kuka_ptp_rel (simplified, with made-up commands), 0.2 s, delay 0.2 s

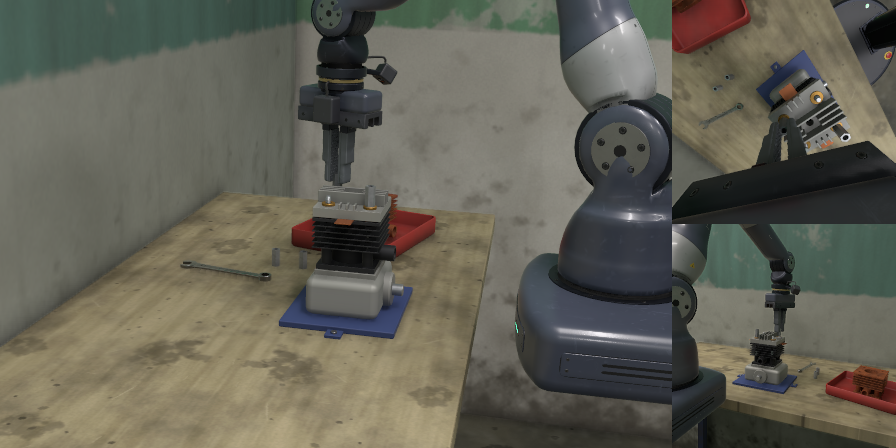R joints 20 27 97 0 56 -88, 439 -138 952, 1 0 -100, -93 37 -1, 11. Torso joints 490. Base. Camera 203 1101 1238, 18 -94 -27, -98 -20 3

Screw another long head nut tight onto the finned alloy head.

PTP_REL {A1 -0.03, A2 0.04, A3 -0.03, A4 -0.07, A5 0.02, A6 22.60}
GRIP(0.2)
